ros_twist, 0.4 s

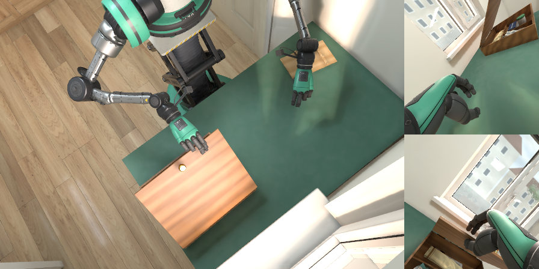R 513 -252 1078, 59 2 -80, 80 4 59, 17, tips 15 30 125, 24 63 126, 6 63 126, -10 40 66, -21 39 59. L 526 196 904, 19 -17 -97, -69 68 -26, 30, tips 15 -24 125, 24 -69 125, 6 -69 125, -10 -40 66, -21 -39 60. Base. Camera 882 -348 2203, -34 11 -93, 58 81 -12

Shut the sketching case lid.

right_twist: {linear: {x: -0.064, y: -0.003, z: -0.074}, angular: {x: 0.02, y: -0.05, z: 0.00}}
right_gripper: {position: 0.016}
right_thumb: {thumb_x: 0.000, thumb_y: 0.002, thumb_z: -0.002}
right_index: {index_x: 0.000, index_y: 0.000, index_z: 0.000}
right_middle: {middle_x: 0.000, middle_y: 0.000, middle_z: 0.000}
right_ring: {ring_x: 0.000, ring_y: 0.000, ring_z: 0.000}
right_little: {little_x: 0.000, little_y: 0.000, little_z: 0.000}
left_twist: {linear: {x: 0.000, y: 0.000, z: 0.000}, angular: {x: 0.00, y: 0.00, z: 0.00}}
left_gripper: {position: 0.030}
left_thumb: {thumb_x: 0.000, thumb_y: 0.000, thumb_z: 0.000}
left_index: {index_x: 0.000, index_y: 0.000, index_z: 0.000}
left_middle: {middle_x: 0.000, middle_y: 0.000, middle_z: 0.000}
left_ring: {ring_x: 0.000, ring_y: 0.000, ring_z: 0.000}
left_little: {little_x: 0.000, little_y: 0.000, little_z: 0.000}
cmd_vel: {linear: {x: 0.000, y: 0.000}, angular: {z: 0.000}}
